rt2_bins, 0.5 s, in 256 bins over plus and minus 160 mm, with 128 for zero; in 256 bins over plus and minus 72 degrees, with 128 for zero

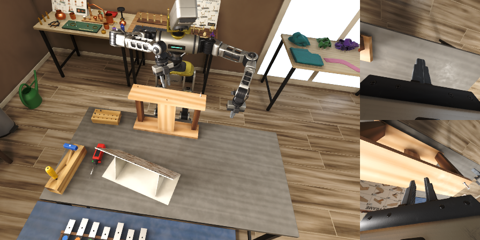R 465 -24 1136, 23 23 -95, -57 82 6, 21. L 450 420 911, 0 0 -100, 0 100 0, 0. Base. Camera 1349 70 1921, -63 1 -78, -8 99 8

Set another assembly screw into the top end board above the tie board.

0 126 32 124 126 135 116 205 128 128 128 128 128 128 255 128 128 128
